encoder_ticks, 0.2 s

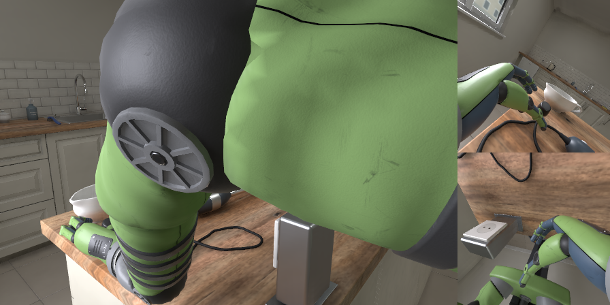R joints 23 56 36 85 -12 79 51, 529 -88 131, -81 57 -12, 17 4 -98, 84, tips 15 -9 143, 23 90 144, 6 90 144. L joints 17 65 13 86 -9 -54 38, 895 206 52, 77 -54 -33, -63 -73 -26, 70, tips 15 2 145, 23 -83 144, 6 -83 144. Torso joints 539. Camera 320 489 363, 64 -73 -24, -75 -66 0
2305,2681,2453,3016,1913,2946,2629,84,15,-9,143,23,90,144,6,90,144,2241,2791,2200,3024,1941,1439,2484,70,15,2,145,23,-83,144,6,-83,144,539

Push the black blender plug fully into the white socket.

2322,2718,2456,3095,1967,2929,2665,84,15,-8,143,23,90,144,6,91,144,2241,2794,2200,3021,1944,1433,2482,70,15,2,144,23,-83,144,6,-83,144,540
